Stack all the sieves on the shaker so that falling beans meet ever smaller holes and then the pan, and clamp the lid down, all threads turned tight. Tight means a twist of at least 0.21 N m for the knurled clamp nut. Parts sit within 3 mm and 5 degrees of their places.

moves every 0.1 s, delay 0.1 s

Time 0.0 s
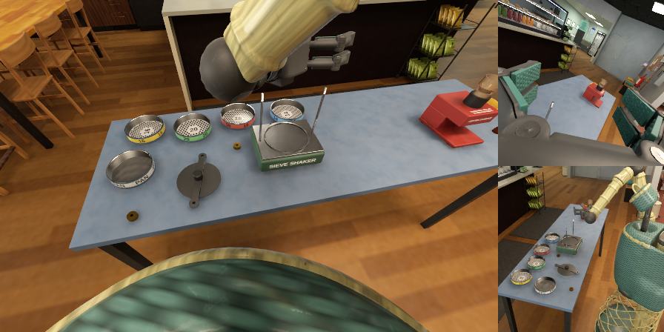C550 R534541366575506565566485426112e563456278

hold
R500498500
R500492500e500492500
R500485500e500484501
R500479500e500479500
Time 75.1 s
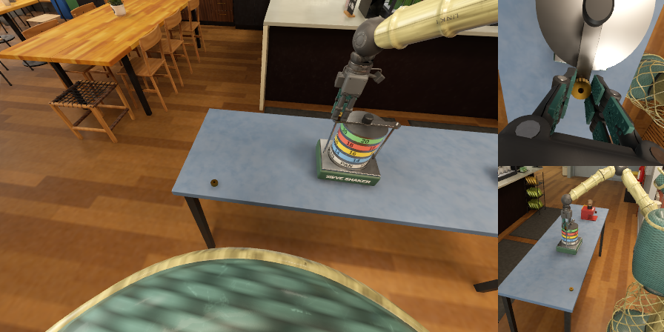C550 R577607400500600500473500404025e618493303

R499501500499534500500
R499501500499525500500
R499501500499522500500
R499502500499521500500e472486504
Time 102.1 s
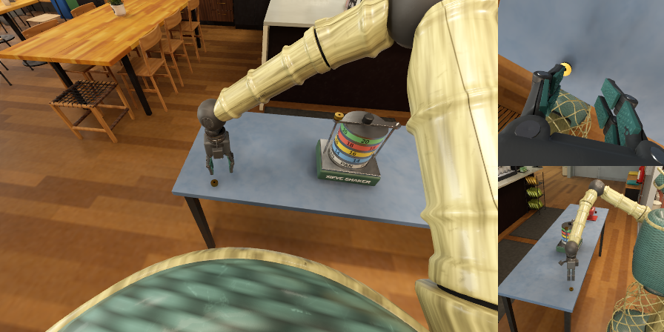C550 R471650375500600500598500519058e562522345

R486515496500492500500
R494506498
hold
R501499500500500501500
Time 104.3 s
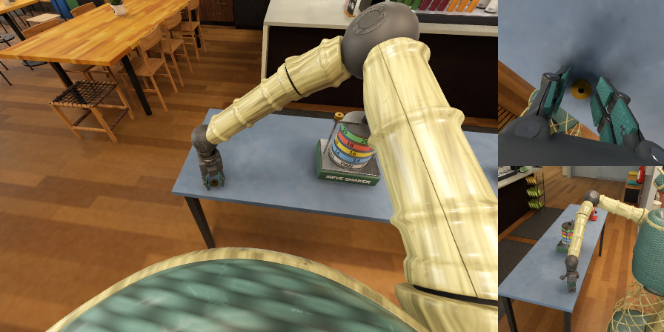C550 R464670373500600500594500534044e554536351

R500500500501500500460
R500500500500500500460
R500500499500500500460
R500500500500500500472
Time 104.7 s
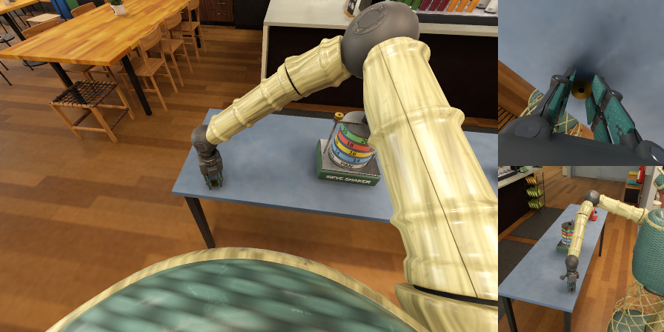C550 R464670373500600500594500534025e554536351

hold
hold
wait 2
R507490500500497500500
R516480501500494500500
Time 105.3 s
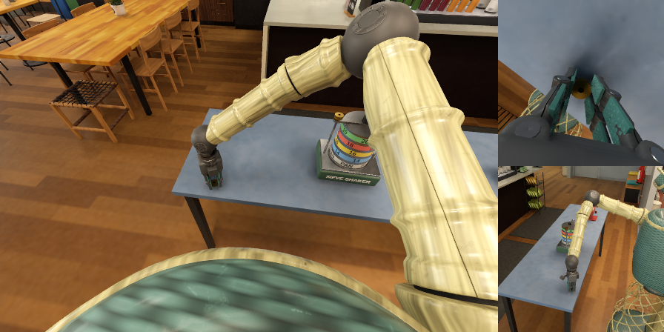C550 R464670373500600500594500534025e554536351

R528471503500489500500e530480492
R537468504500484500500
R542469504500480500500
R544471504500479499500
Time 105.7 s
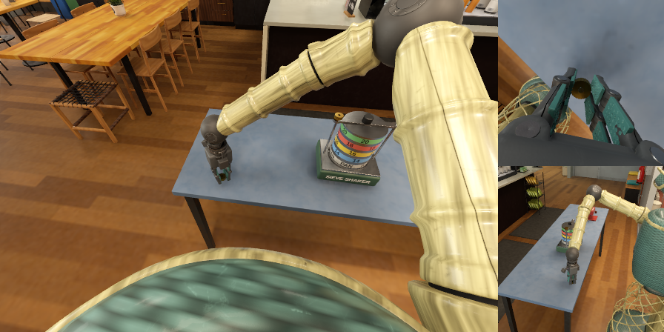C550 R473661374500600500589500546025e567528347

R545472504500478499500
R546472505500477500500
R547474505500476500500
R547475505499476499500
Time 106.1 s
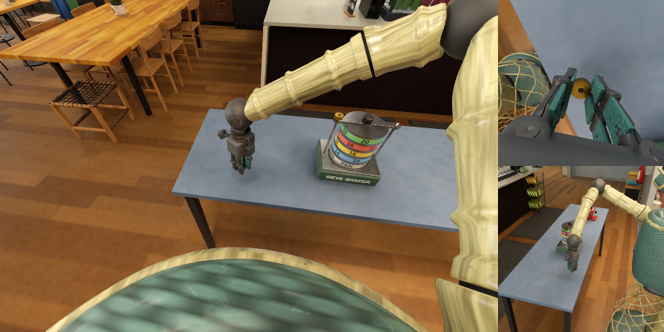C550 R495646376499600501566500575025e589523340

R547475505500475499500
R546476505500475499500
R547476505500475499500
R547476504500474500500
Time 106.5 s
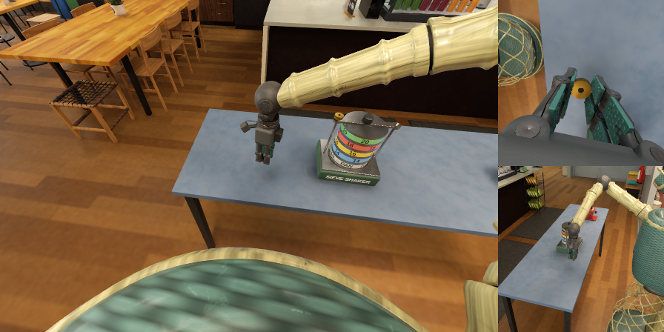C550 R515635378500600501534500594025e611522330

R546475504500475500500
R546474504500476499500
R545473504500476499500
R545472503500477499500
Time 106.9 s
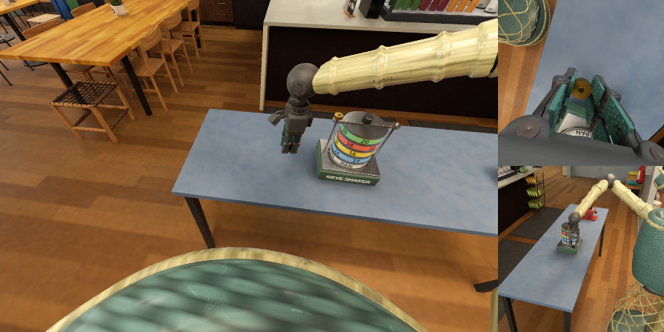C550 R536624379499600501496499600025e629522318

R545472503500479499500
R545471503500479499500
R544471503500479499500
R544472504500479499500
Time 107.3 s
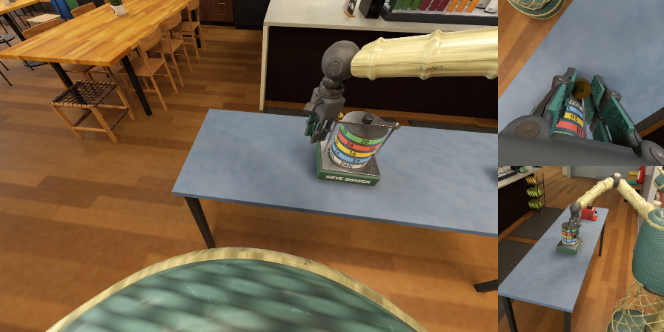C550 R556612380500600501463499593025e643523304

R545474505500479499500
R546476506500479500500
R548479508500477500500
R550482510500476499500
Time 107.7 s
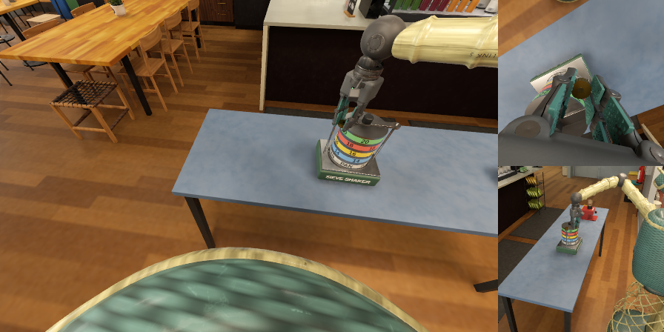C550 R573602382500600501439499579025e654525292

R550488511500476499500
R549493513500475499500
R550498515500474499500
R550503517500473499500
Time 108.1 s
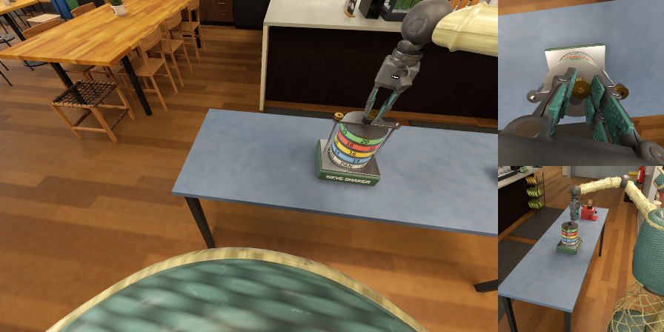C550 R595595386499600500415499552025e660530284

R547509517501474499500
R543513516501476499500
R534513513501482499500
R522512508500489499500
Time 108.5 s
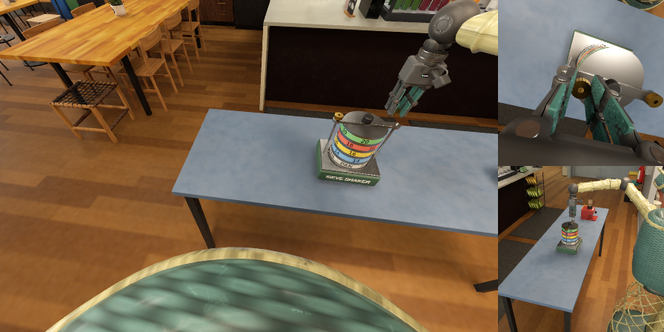C550 R619598394499600500401499511025e664536282

R510507504500495499500
hold
hold
hold
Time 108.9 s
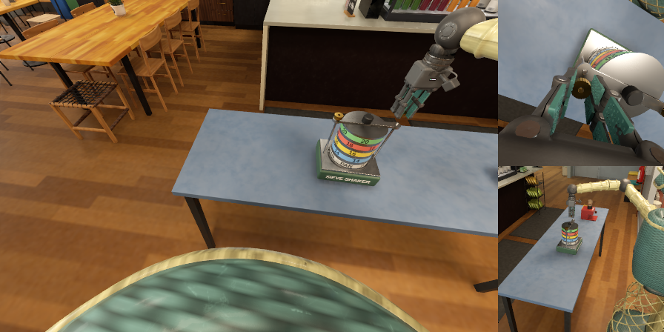C550 R626602396500600500400500501025e664538282

hold
R499500500
R498500500
hold
hold
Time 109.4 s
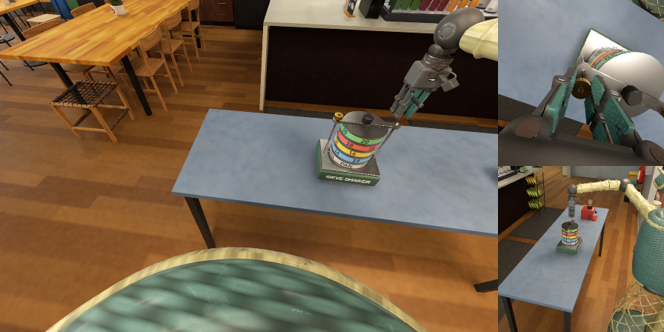C550 R625602396500600500400500501025e664538283

hold
R499501496
R498502492
R499504491
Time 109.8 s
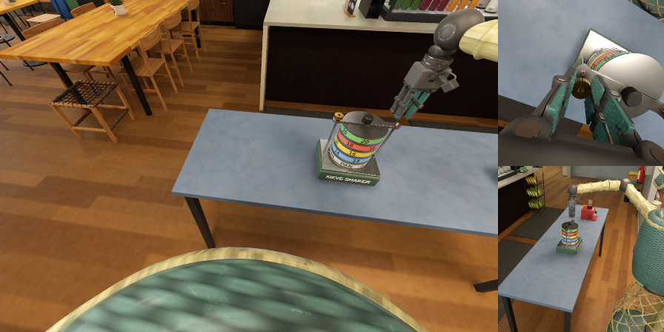C550 R625602395500600500400500501025e665538282

R499505492
R499506495
R499506498
R499505499
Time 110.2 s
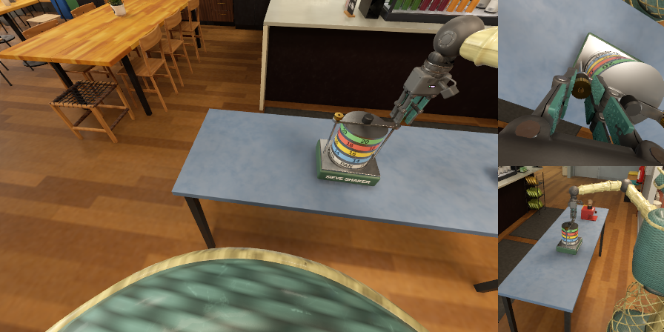C550 R625605392500600500400500501025e666539280

R499505500
R500505500
R499505500
R499503500
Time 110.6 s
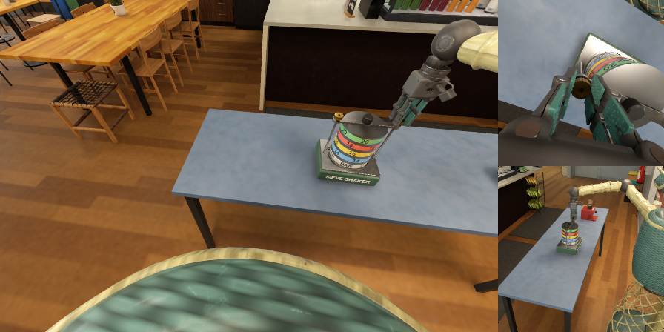C550 R625607392500600500400500501025e666540280

R499502500
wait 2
R499502500500521500500e500502501
R499502500500543500500
R499502500500551500500
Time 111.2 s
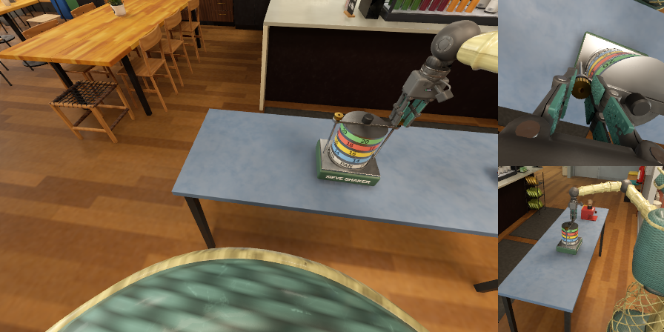C550 R625607392500600500401500513025e666540280

R499502500500552500500
R499502500500553500500
R499502500500553500500
R499502500500553500500
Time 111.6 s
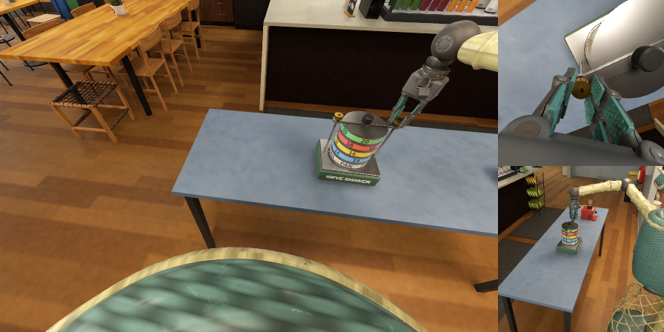C550 R625607392500600500446500584025e666537280

R499502500500552500500
R499502500500552500500
R499502500499553501500e498495501
R499502500499553501500
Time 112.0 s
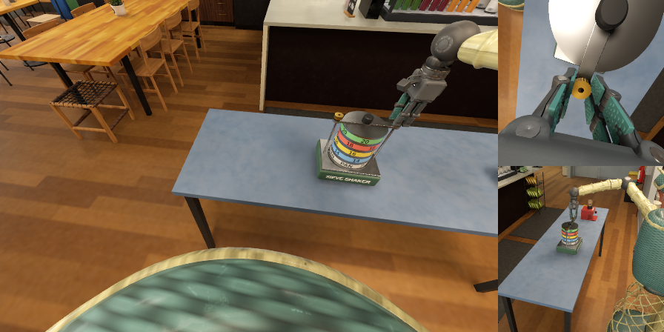C550 R625607392500600500522500597025e664534280

R499502500500552500500
R499502500500552500500
R499502500500552500500
R499501500499552500500
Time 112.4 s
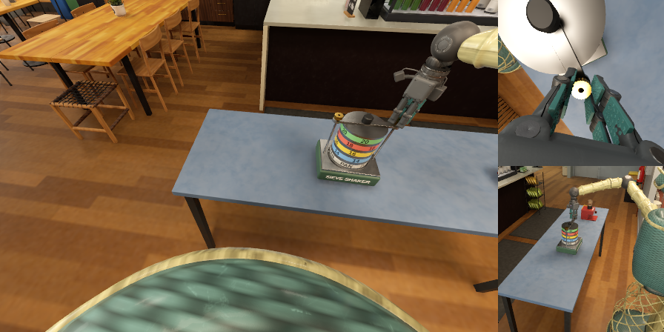C550 R625607392500600500585500553025e663531280

R499501500500552501500
R499501501500553501500
R499501500499553500500e495492502
R499501500500551500500
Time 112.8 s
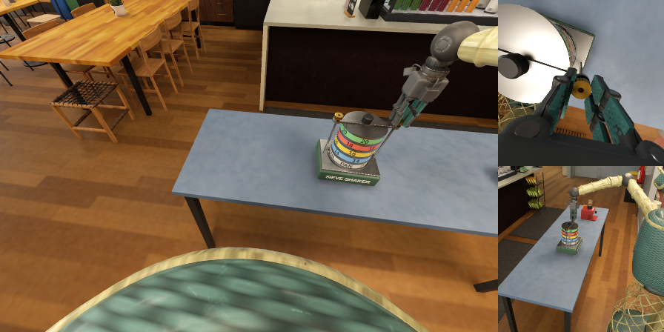C550 R625607392500600500597500477025e661526280

R499501501500552501500
R499501501500552501500
R498501501500552500500
R498501501500552500500
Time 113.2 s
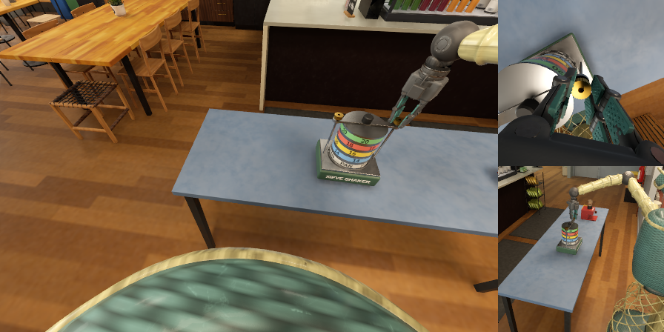C550 R625607392500600500553500415025e658521280

R498501500500551501500
R499501500500551501500
R499501500500553500500
R498501501500554500500
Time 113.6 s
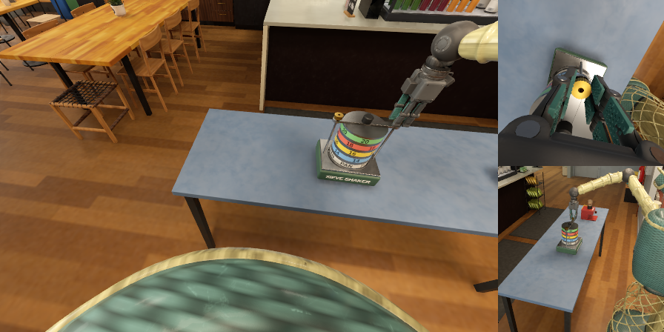C550 R625607392500600500478500403025e654515281

R498501501500554500500
R498501501500553500500e487485504
R498501501500541501500
R498501501500526501500e484483505
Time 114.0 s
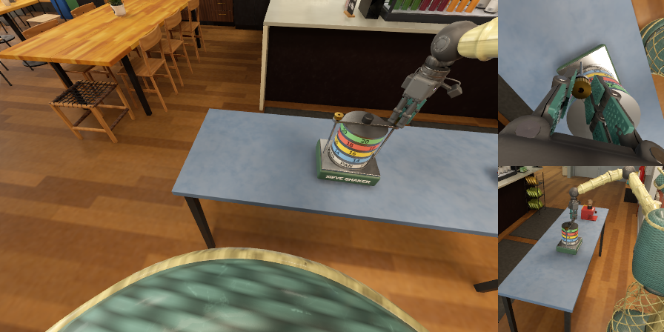C550 R625607392500600500419500442025e649507282

R497501501499518500500e466466511
R497502501499517500500e450456517
R497502501499517500500e443457519
R497501501499516500500e442464520
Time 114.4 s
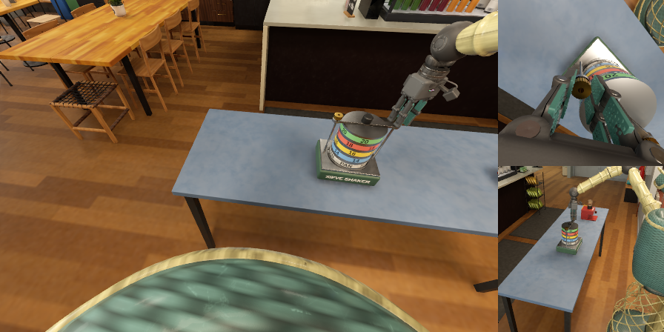C550 R625607392500600500403500475025e635494287

R498501501500513500500e452474517
R498501501500507499500
hold
R498501501500500500500
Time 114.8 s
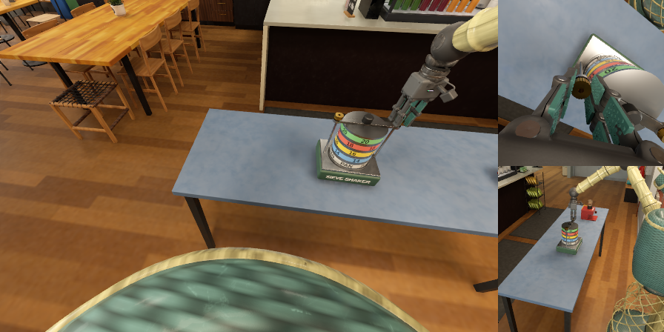C550 R626607392500600500400500491025e618483293

hold
R498501501500499500511
hold
hold
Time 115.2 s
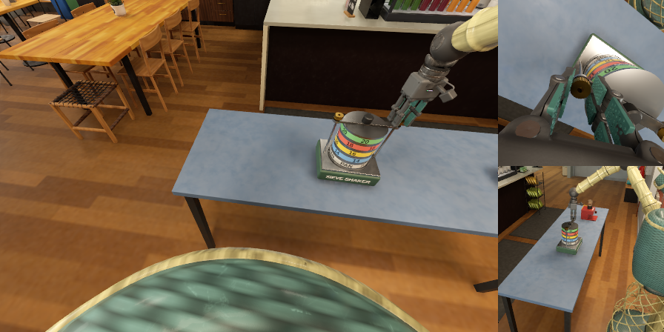C550 R625608392500600500400500491036e617483293

hold
R499499499500492500500
R499499500500471500500
R500500500500454500500
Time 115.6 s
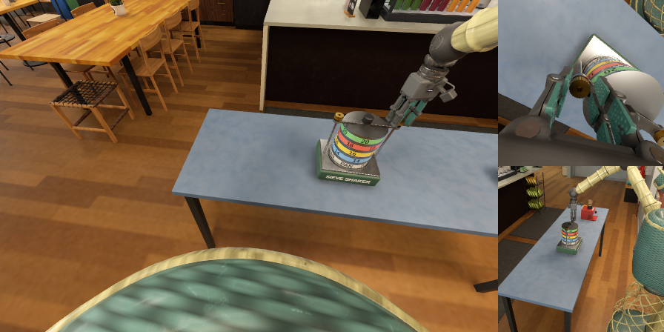C550 R625608392500600500401500486036e618483292

R501500500500448500500
R500500500500448500500
R499500500500448500500
R499500500500447500500
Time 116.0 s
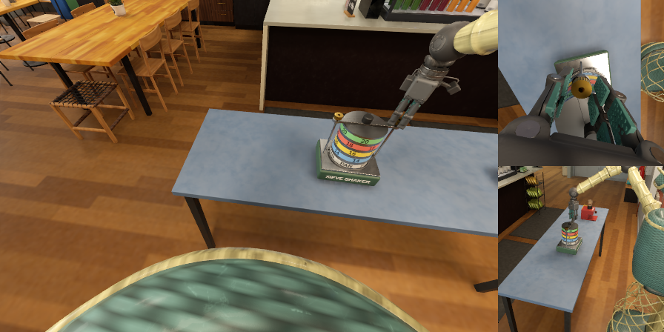C550 R625608392500600500445500417036e631491288

R500499500500447500500
R500500500500448500500e521519493
R499500500500447501500
R499500499500447501500
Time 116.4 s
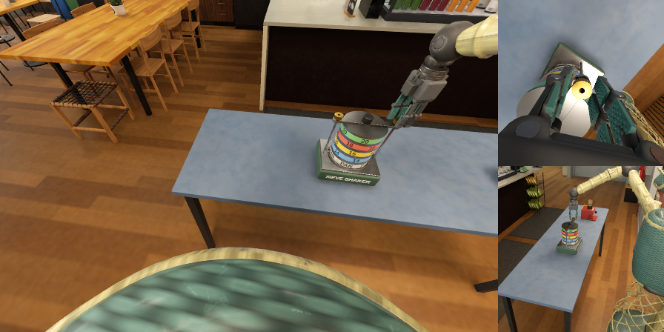C550 R625608392500600500522500402036e642500284

R500500499501447500500
R500500500501447500500
R499500500500447500500
R498500500500448500500
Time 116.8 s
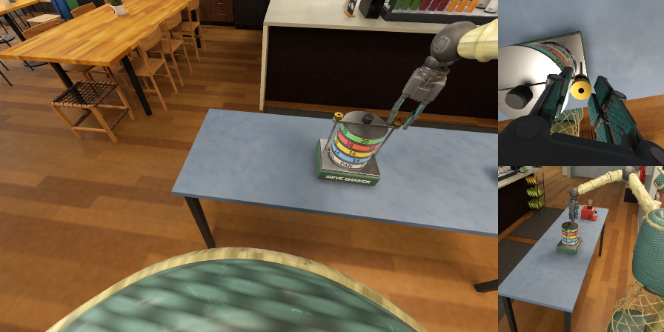C550 R625608392500600500586500449036e650509282

R499500500500448500500
R500499500500447500500
R500500500500447500500
R499500500500447500500
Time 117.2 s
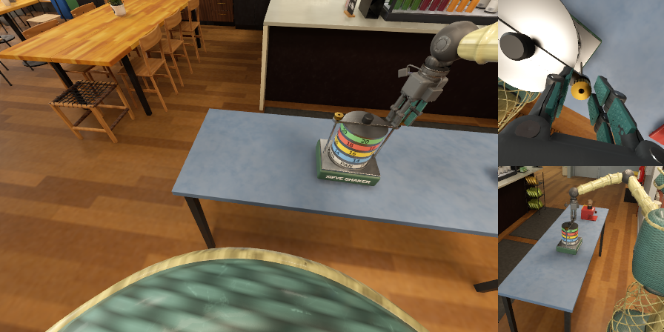C550 R625607392500600500597500526036e656517281

R499500500500447500500
R499499500501447500500
R499500500500447500500
R500500499500447500500
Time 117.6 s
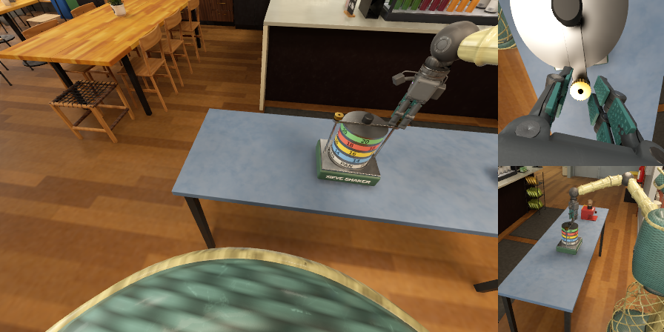C550 R625608392500600500548500588036e659523280

R499500500500449500500
R499499500500449500500
R499500500500450500500
R499500500500450500500
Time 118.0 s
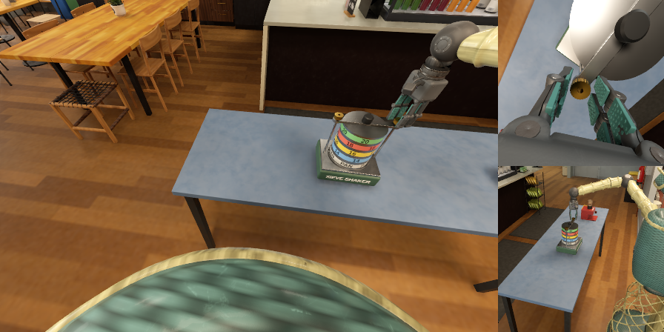C550 R625608392500600500472500596036e662528280

R499499500500450500500
R500500499500453500500
R500500500501471500500
R499500500500490500500
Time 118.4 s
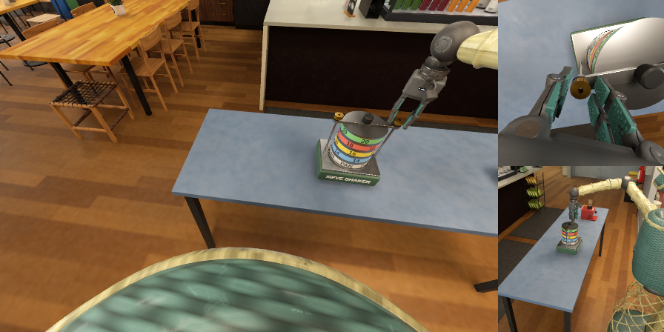C550 R625608392500600500417500555036e663532280

hold
R499499500500500500464
hold
hold
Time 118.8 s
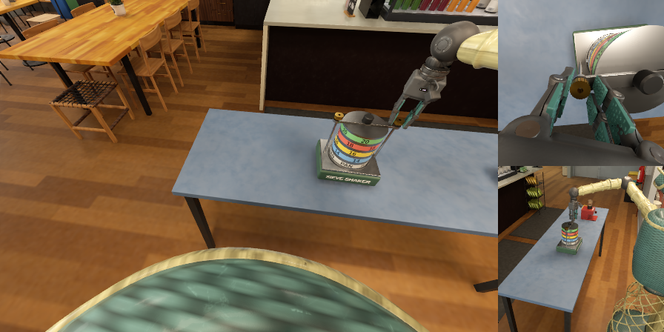C550 R625608392500600500415500552031e664533280

hold
R499499500500504500500
R499500500500521500500
R499500500500540500500
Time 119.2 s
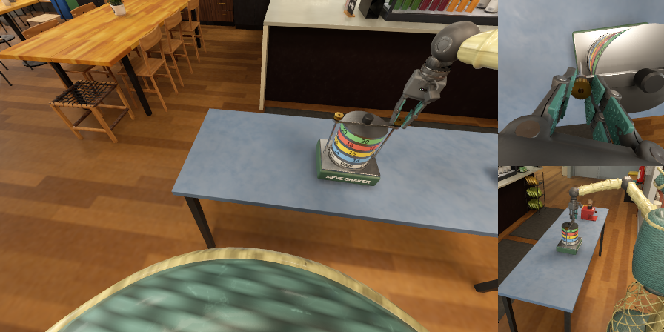C550 R625608392500600500418500558025e664532280

R499500500500549500500
R499500500500551500500
R499500500500550500500
R499500500500550500500
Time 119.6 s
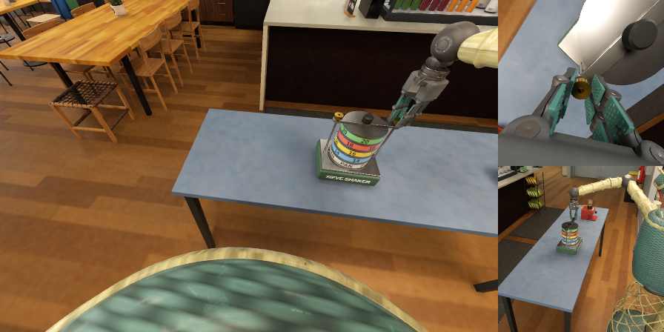C550 R625608392500600500478500598025e662529280

R499500501500551500500
R499500501500553500500
R499500500500553500500
R499500500500553500500
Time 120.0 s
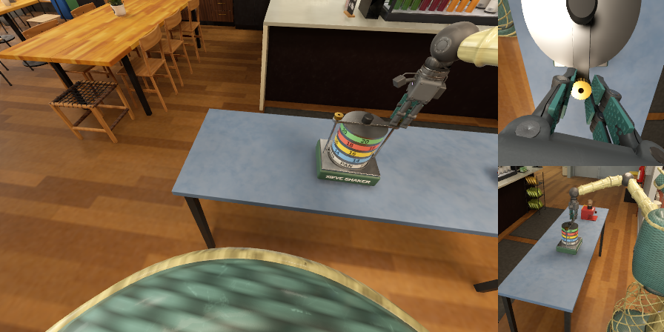C550 R625608392500600500553500585025e660524280

R499500500500553500500
R498500501500553501500
R498500501500553501500e489483503
R498500501500553501500
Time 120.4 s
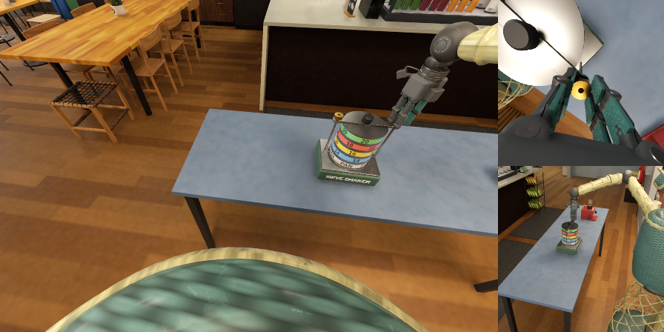C550 R625608392500600500598500521025e657518281

R498500501500553501500
R498500501500553501500
R498500501500553501500
R498500501500553500500
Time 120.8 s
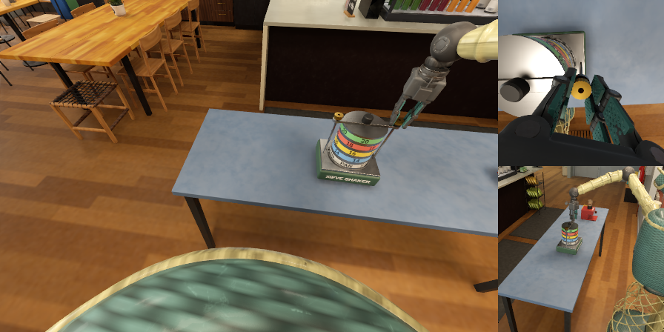C550 R625608392500600500582500443025e651510282

R498500501500553500500
R498500501500553501500
R498500501500553500500
R498500501500553500500
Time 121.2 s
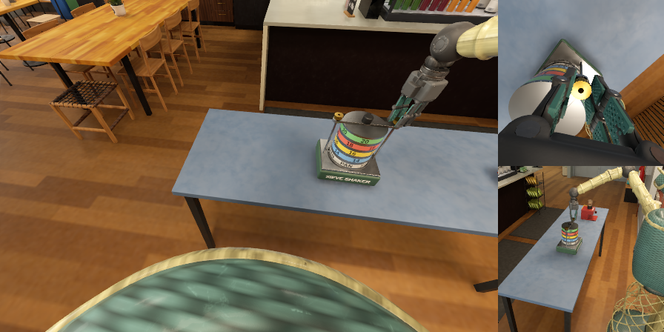C550 R625608392500600500516500401025e644503284

R498500501500552500500
R498500501500553500500e473478509
R498500501500553500500
R498500501500552500500
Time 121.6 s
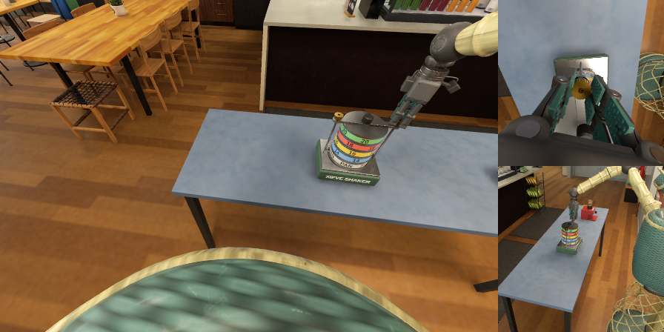C550 R625608392500600500440500420025e634494287

R498500501500551500500
R498500501500550500500e465481513
R498500501500538500500e467484512
R498500501500517500500
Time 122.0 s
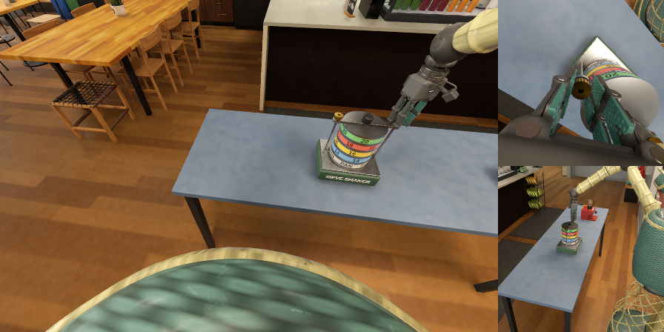C550 R625608392500600500402500482025e621485291

R498500501500504500500
hold
hold
R498500501500499500511
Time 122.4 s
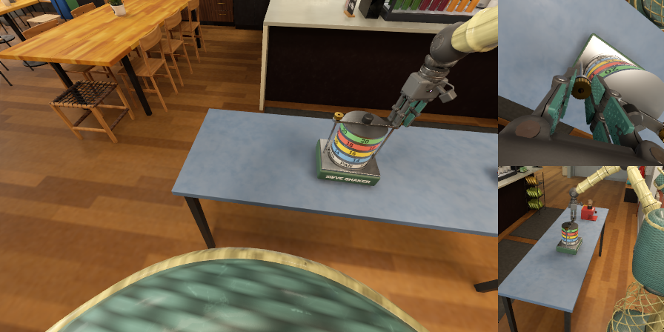C550 R625608392500600500400500491025e617483293

hold
hold
hold
R500500500500488500500
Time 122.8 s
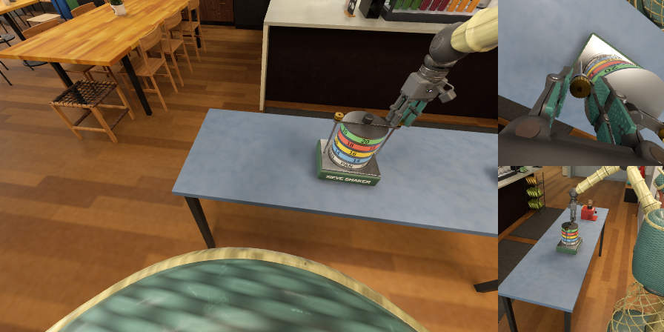C550 R625608392500600500400500491036e617483293

R500500499500467500500
R500500499500452500500
R500499500500447500500
R500499500500447500500
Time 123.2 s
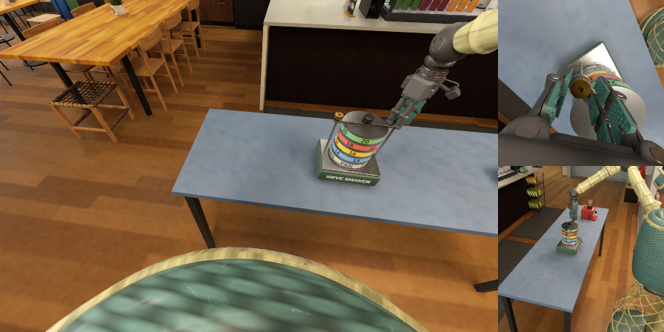C550 R625608392500600500419500441036e625487290

R499500500500447500500
R499500500500447500500
R500500500500448500500
R500500500500448500500e521519494
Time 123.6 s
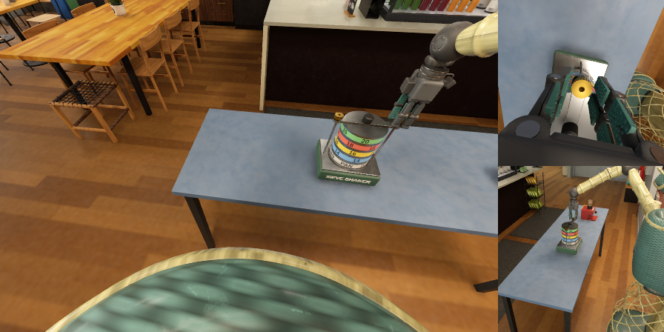C550 R625608392500600500477500403036e638496286

R499499500500447500500
R499500500500447500500
R499500500501447500500
R499500500501447500500
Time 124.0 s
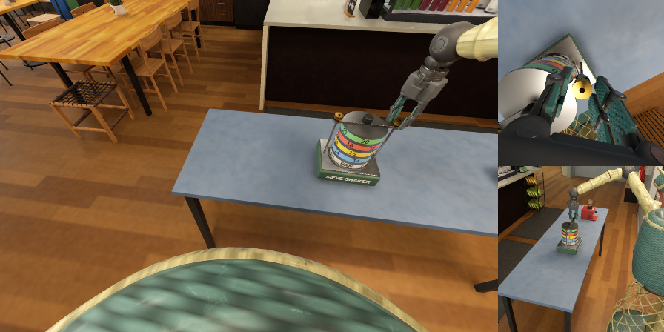C550 R625608392500600500562500421036e647505283

R500500499500447500500
R499500500500447500500
R499500500500447500500
R500500500500447500500
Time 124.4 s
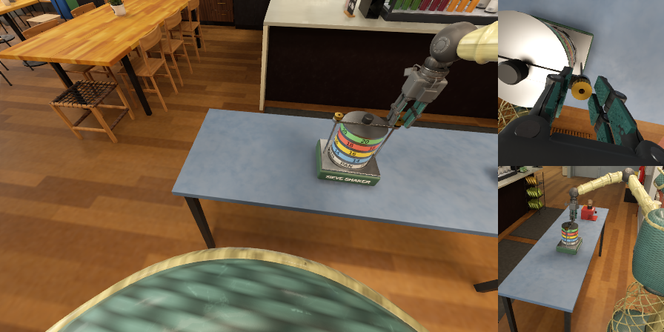C550 R625608392500600500599500490036e654514281

R499500500500447500500
R499500499500448500500
R499499500500448500500
R499499500500447500500
